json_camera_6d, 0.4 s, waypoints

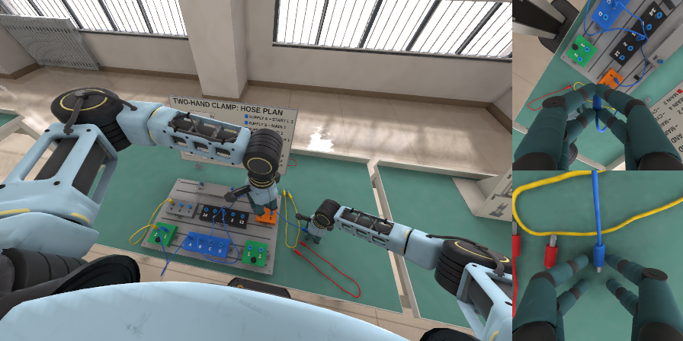R 242 271 748, 0 59 81, 34 -76 56, 21, tips 18 -19 131, 19 19 131, -19 19 131, -19 -19 131. L 11 98 495, -1 59 80, -46 -72 52, 0, tips 18 3 132, 19 -8 133, -19 -9 131, -19 8 131. Base. Camera 767, 0 -59 -81
{"right": {"position": [0.242, 0.271, 0.748], "rotation": [-0.941, -0.273, 0.201, 0.340, -0.758, 0.557], "gripper": 0.021, "thumb": [0.018, -0.019, 0.131], "index": [0.019, 0.019, 0.131], "middle": [-0.019, 0.019, 0.131], "ring": [-0.019, -0.019, 0.131]}, "left": {"position": [0.011, 0.098, 0.495], "rotation": [-0.886, 0.366, -0.283, -0.463, -0.716, 0.523], "gripper": 0.000, "thumb": [0.018, 0.003, 0.132], "index": [0.019, -0.008, 0.133], "middle": [-0.019, -0.009, 0.131], "ring": [-0.019, 0.008, 0.131]}, "base": [0.000, 0.000, 0.000]}

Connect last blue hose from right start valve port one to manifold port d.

{"right": {"position": [0.241, 0.271, 0.749], "rotation": [-0.938, -0.278, 0.209, 0.348, -0.759, 0.551], "gripper": 0.010, "thumb": [0.018, -0.012, 0.131], "index": [0.019, 0.012, 0.131], "middle": [-0.019, 0.013, 0.131], "ring": [-0.019, -0.013, 0.131]}, "left": {"position": [0.012, 0.098, 0.495], "rotation": [-0.886, 0.366, -0.283, -0.463, -0.716, 0.523], "gripper": 0.000, "thumb": [0.018, -0.005, 0.128], "index": [0.019, 0.005, 0.127], "middle": [-0.019, 0.000, 0.127], "ring": [-0.019, -0.001, 0.127]}, "base": [0.000, 0.000, 0.000]}
